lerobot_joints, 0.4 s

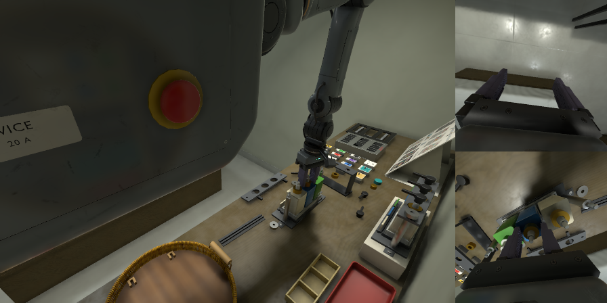R joints 3 107 -89 110 -3 -3 106, 53 -592 930, 0 0 -100, 27 96 0, 40. L joints 26 -10 -30 86 13 -114 20, 505 -1 1054, 0 0 -100, 0 100 0, 94. Torso joints 589. Base. Camera -247 21 1423, 67 -54 -51, -64 -77 -1
{"right_j1.pos": 2.8, "right_j2.pos": 107.0, "right_j3.pos": -89.4, "right_j4.pos": 109.9, "right_j5.pos": -3.4, "right_j6.pos": -2.8, "right_j7.pos": 106.2, "right_grip.pos": 42, "left_j1.pos": 26.1, "left_j2.pos": -10.0, "left_j3.pos": -30.4, "left_j4.pos": 86.1, "left_j5.pos": 12.6, "left_j6.pos": -114.0, "left_j7.pos": 20.0, "left_grip.pos": 100, "t1.pos": 589.3, "forward.pos": 0.0, "left.pos": 0.0, "turn_left.pos": 0.0}

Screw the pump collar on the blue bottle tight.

{"right_j1.pos": -3.0, "right_j2.pos": 107.0, "right_j3.pos": -85.3, "right_j4.pos": 110.0, "right_j5.pos": -1.6, "right_j6.pos": -2.9, "right_j7.pos": 59.2, "right_grip.pos": 42, "left_j1.pos": 26.1, "left_j2.pos": -10.0, "left_j3.pos": -30.4, "left_j4.pos": 86.1, "left_j5.pos": 12.6, "left_j6.pos": -114.0, "left_j7.pos": 20.0, "left_grip.pos": 100, "t1.pos": 589.3, "forward.pos": 0.1, "left.pos": 0.2, "turn_left.pos": 0.0}
